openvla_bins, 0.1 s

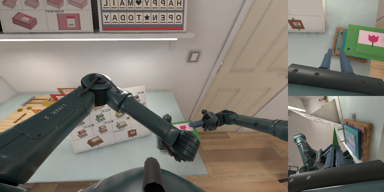R 260 164 531, -98 21 -1, 16 76 63, 4. L 103 207 450, -3 37 93, 100 -1 4, 24. Base. Head 4 39. Camera 557, 0 -78 -63

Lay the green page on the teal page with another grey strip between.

126 128 128 128 128 128 0 128 128 128 128 128 128 55 128 128 128 128 128
